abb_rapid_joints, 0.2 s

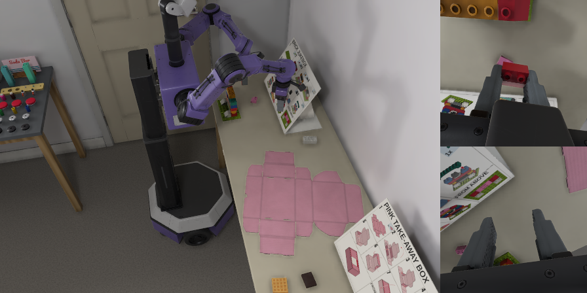R joints 151 14 24 104 134 67 40, 489 -161 187, 0 1 -100, -46 -89 -1, 48. L joints 97 47 88 126 -49 -109 -74, 381 116 136, 0 0 -100, 13 99 0, 30. Torso joints 682. Base. Camera 2 -1501 1479, 9 66 -74, 98 -20 -5
T_ROB_R: MoveAbsJ [151.4,14.5,24.3,103.5,133.9,67.4,40.2], vmax, fine, tool0;
T_ROB_R: g_MoveTo 47.7;
T_ROB_L: MoveAbsJ [97.5,47.3,87.6,126.2,-49.2,-108.7,-73.8], vmax, fine, tool0;
T_ROB_L: g_MoveTo 30.4;
Set_torso [681.5];
Set_base [0.0,0.0,0.0];

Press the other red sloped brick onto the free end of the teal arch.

T_ROB_R: MoveAbsJ [151.2,14.3,24.2,103.7,133.9,66.9,40.6], vmax, fine, tool0;
T_ROB_L: MoveAbsJ [95.5,42.5,91.9,127.8,-46.7,-112.2,-87.8], vmax, fine, tool0;
T_ROB_L: g_MoveTo 0.0;
Set_torso [683.7];
